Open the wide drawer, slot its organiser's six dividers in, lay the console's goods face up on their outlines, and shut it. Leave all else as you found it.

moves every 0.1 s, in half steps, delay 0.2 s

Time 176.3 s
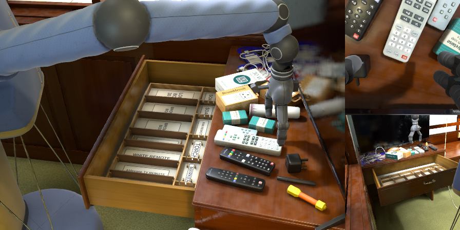C538 R567719511499600502500498600099t500433677i515555678m485554678e465606471

R528510432496492497500t500510500i500495500m500495500e517534508
R517510458496494499500t500510500i500496500m500497500e515536507
R506506481t500510500i500498500
Rt500501500m500498500
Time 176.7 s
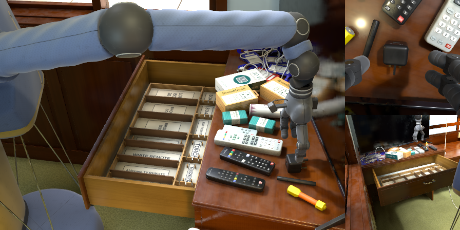C538 R574721495500600501494499600078t500443677i515545678m485544678e466610471

Rt500503499i500496499m500495499
Rt500505500i500499500m500499500
Rt500504500i500498500m500498500
Rt500501500i500502500m500502500
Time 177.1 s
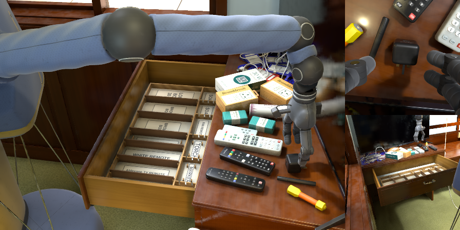C538 R575722493499600500493500600068t500451676i515542678m485541678e467612472

R495502503t500501500i500499500m500499500
R493512507500504498500t500504500i500497500m500497500
R490522508t500505500i500498500m500498500
R491528506500504500500t500503500i500498500m500497500
